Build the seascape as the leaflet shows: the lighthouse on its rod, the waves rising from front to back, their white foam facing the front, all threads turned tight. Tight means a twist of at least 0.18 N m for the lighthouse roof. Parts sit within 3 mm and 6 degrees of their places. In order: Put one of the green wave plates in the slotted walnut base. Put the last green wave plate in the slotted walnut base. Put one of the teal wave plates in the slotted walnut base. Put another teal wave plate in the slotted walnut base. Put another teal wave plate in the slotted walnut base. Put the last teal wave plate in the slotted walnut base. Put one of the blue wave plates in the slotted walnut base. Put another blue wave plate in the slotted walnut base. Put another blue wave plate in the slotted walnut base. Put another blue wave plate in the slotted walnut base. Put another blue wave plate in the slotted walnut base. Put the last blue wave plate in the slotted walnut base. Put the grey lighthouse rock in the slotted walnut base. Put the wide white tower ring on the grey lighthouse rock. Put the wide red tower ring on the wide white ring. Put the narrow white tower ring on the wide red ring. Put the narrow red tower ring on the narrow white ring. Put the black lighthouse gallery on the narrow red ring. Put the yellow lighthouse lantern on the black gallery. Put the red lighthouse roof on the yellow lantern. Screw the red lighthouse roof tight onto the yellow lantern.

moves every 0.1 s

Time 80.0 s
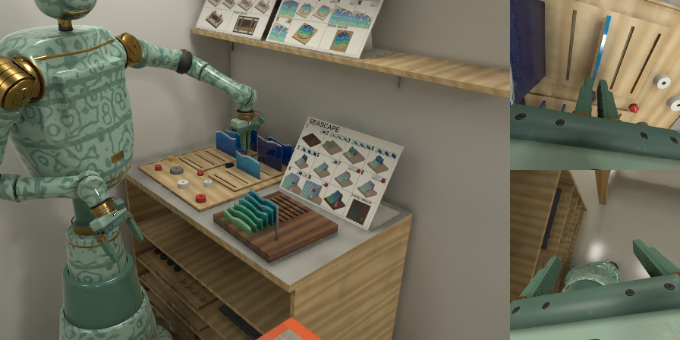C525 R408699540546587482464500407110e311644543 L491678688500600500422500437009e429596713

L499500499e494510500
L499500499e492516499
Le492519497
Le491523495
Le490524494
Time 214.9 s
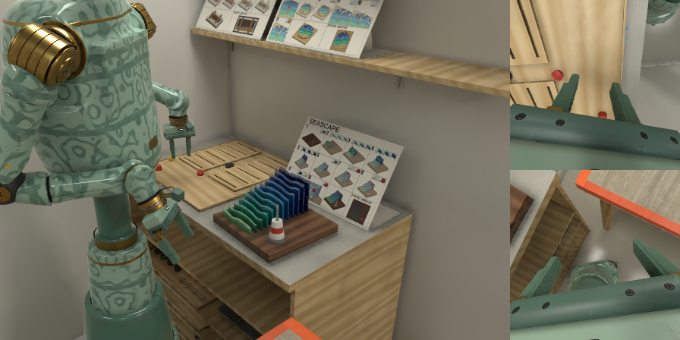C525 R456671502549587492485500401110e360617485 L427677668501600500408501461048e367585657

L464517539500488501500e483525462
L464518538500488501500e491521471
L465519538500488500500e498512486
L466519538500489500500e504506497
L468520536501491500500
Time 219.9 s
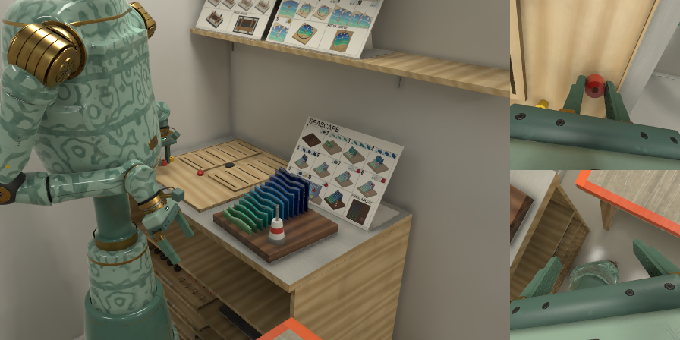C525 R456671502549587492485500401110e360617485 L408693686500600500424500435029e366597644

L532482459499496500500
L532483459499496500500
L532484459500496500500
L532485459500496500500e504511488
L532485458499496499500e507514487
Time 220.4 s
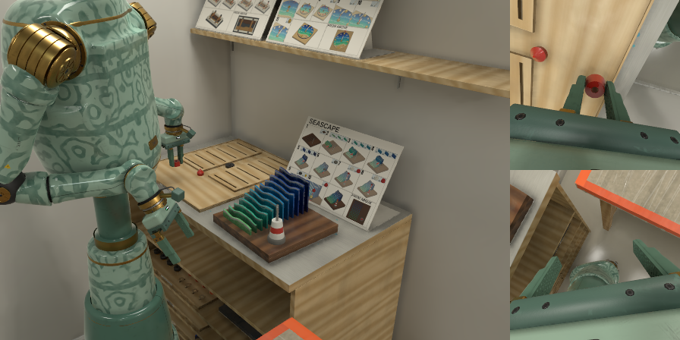C525 R456671502549587492485500401110e360617485 L424685667500600501429500430029e365600638

L532485458499496500500e510515488
L533485459500496500500
L533485459500495500500
L534486460499495500500
L535487461499495500500e526522485
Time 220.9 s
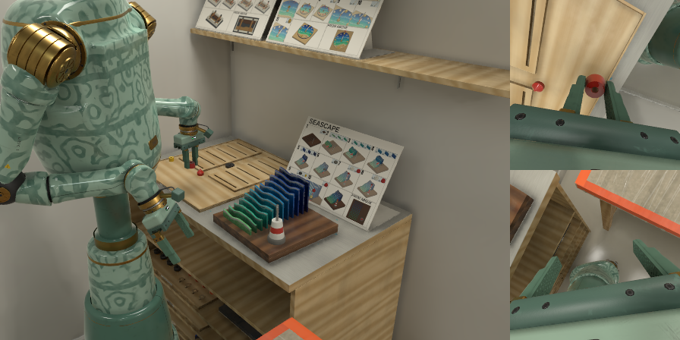C525 R456671502549587492485500401110e360617485 L443677643500600501435500424029e373609632

L536489461499495500500e530524481
L536491460500495500500e533523478
L536492460500496500500e535521475
L535492459500496500500
L534492459500495500500
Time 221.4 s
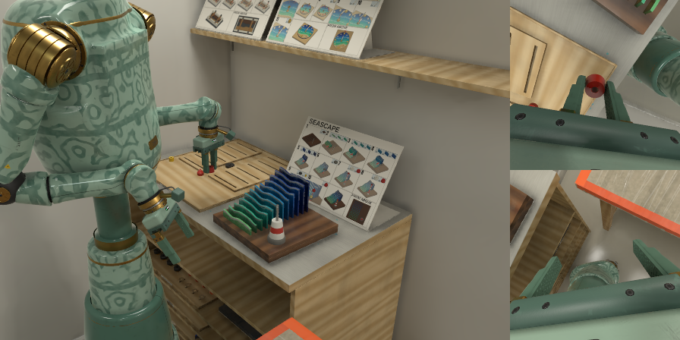C525 R456671502549587492485500401110e360617485 L462672622500600500442500418029e390621620

L534492458499495500500
L534491458499496500500
L533491458500496500500
L533492458500495500500
L533492457500495499500e535500476
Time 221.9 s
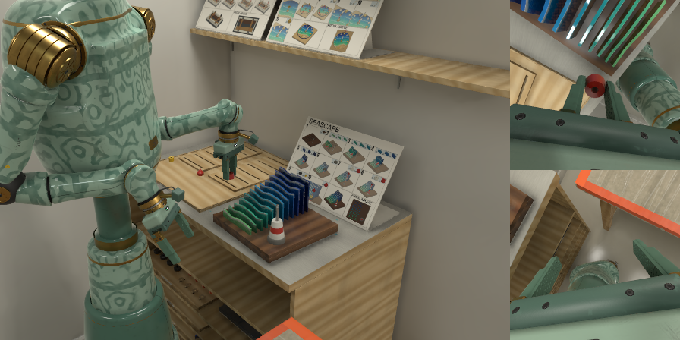C525 R456671502549587492485500401110e360617485 L480668600500600500450500413029e410625602

L533492458500496499500e536497485
L533492458500496500500e538495488
L533492459499496500500e538493487
L533493458499496499500e538491489
L533493457499496499500e539489490
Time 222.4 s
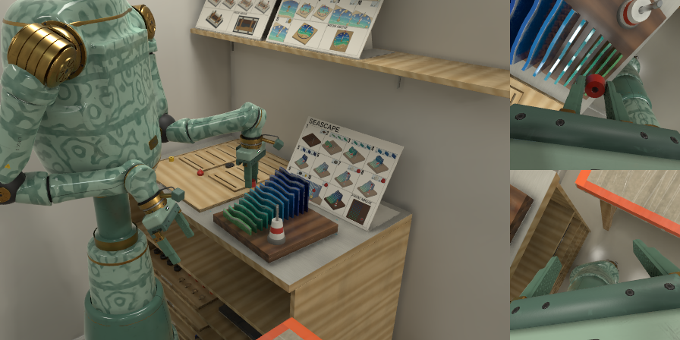C525 R456671502549587492485500401110e360617485 L499664577500600500457500410029e430622595

L532494459500497500500e539486486
L530496461500497500500
L527498464499497499500
L521501472
L515504481
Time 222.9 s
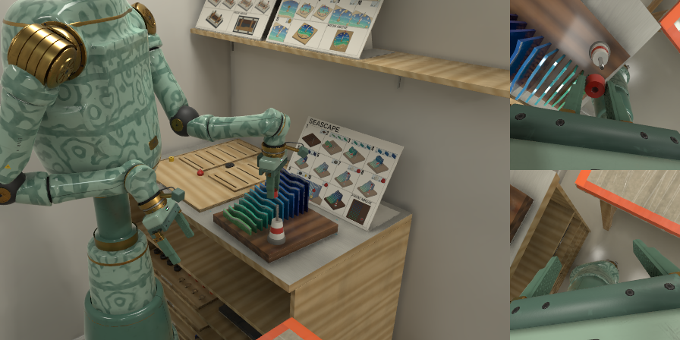C525 R456671502549587492485500401110e360617485 L513663559500600501461501408029e448614587

L508504490
hold
hold
hold
L500500500
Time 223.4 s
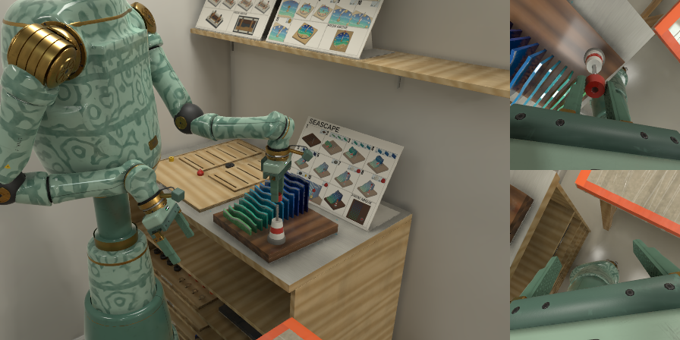C525 R456671502549587492485500401110e360617485 L516664555501600500461500408029e451612586

hold
L500502500
L500504501
L501505501
L501505501
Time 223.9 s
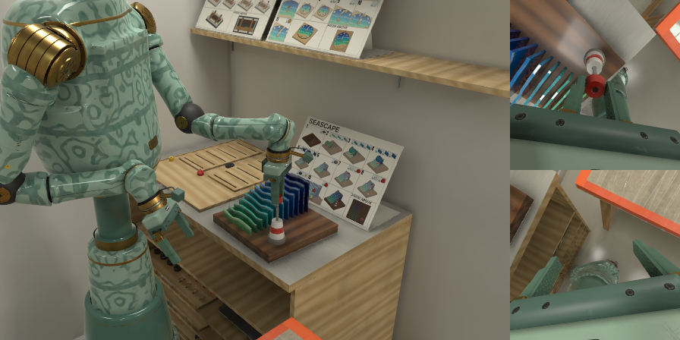C525 R456671502549587492485500401110e360617485 L516666555500600500461500408029e451612586

L500505501
L500505500
L500505500
L500504500
L500504500
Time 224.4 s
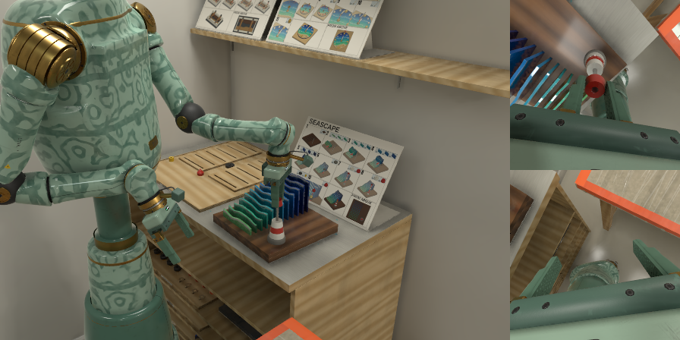C525 R456671502549587492485500401110e360617485 L516668556500600500461500408029e452612587

L500505500
L500505500
L500505500
L500504500
L500504500
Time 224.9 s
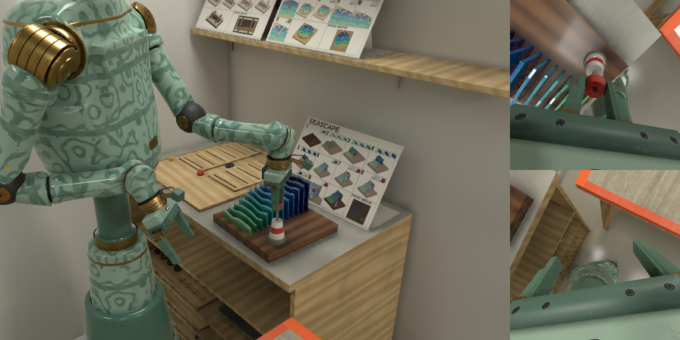C525 R456671502549587492485500401110e360617485 L517671556500600500461500408029e452612588

L500503500
hold
hold
hold
L499509500
L499518500
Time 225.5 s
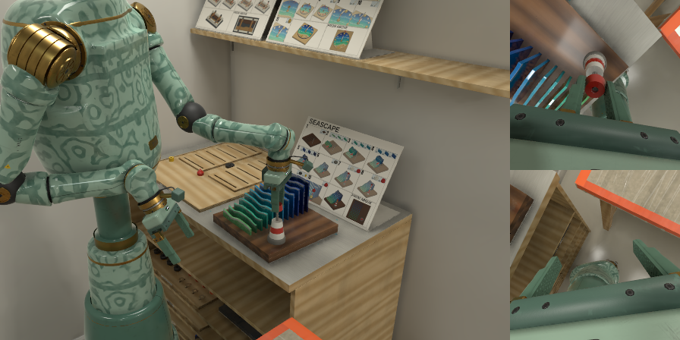C525 R456671502549587492485500401110e360617485 L516673555500600500461500408029e452612588

L500520500
L500515500
L500510501
L500507501
L500504500
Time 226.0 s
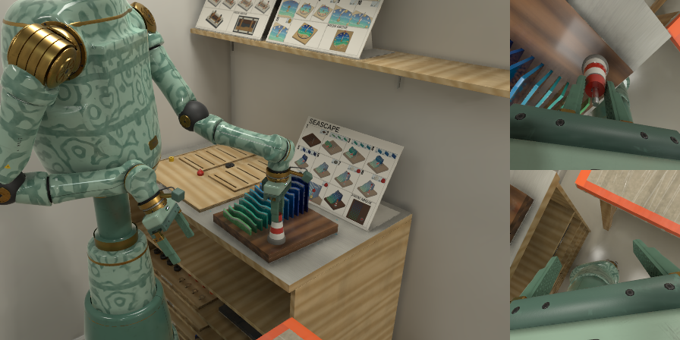C525 R456671502549587492485500401110e360617485 L516681556500600500461500408029e454611589

hold
hold
hold
L499499500500499500522
hold
hold
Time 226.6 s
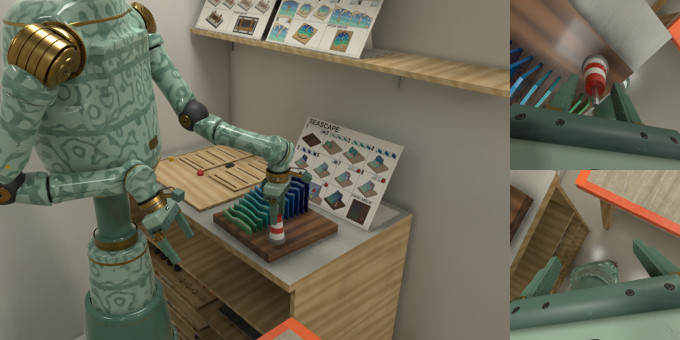C525 R456671502549587492485500401110e360617485 L516681556500600500462500407051e454611589

L500500500
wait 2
L500488500
L499477500
L493475503
L486478507
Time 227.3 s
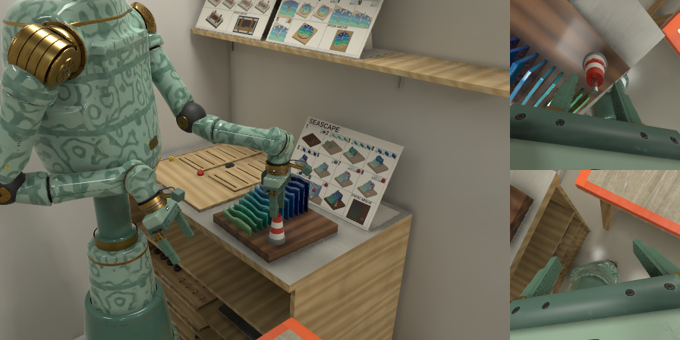C525 R456671502549587492485500401110e360617485 L516674556501600500462500407051e451613588

L476481513500501501500
L467483520e466518508
L461487527
L458491533e457517517
L459498538501501501500e458514523
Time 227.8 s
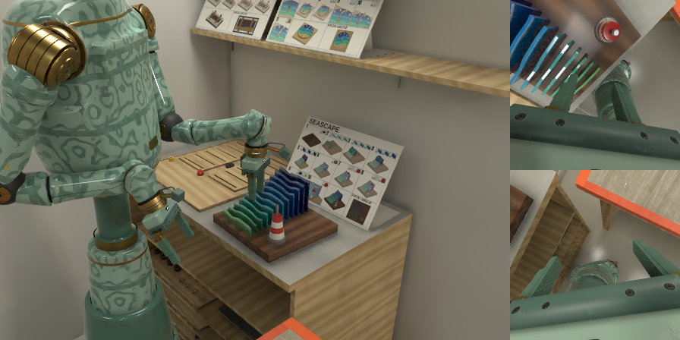C525 R456671502549587493485500401110e360617485 L499665567501600499461499408051e432622593

L462504541e460511527
L468511545e465508534
L473515547e471504544
L477518549500501501500
L480520549
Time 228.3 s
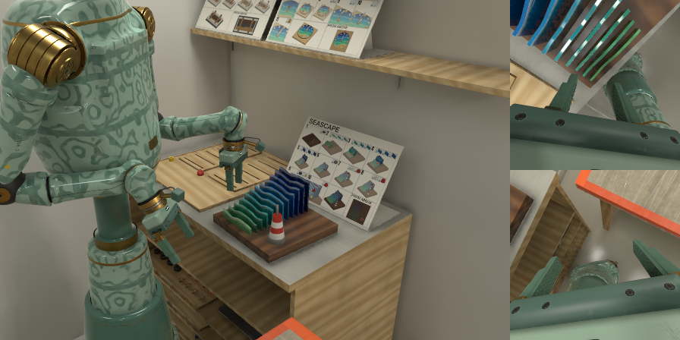C525 R456671502549587493485500401110e360617485 L482671591500600500460500408051e415625613

L482521549500501500500
L483520549
L484519550
L483518550
L482516550500501500500
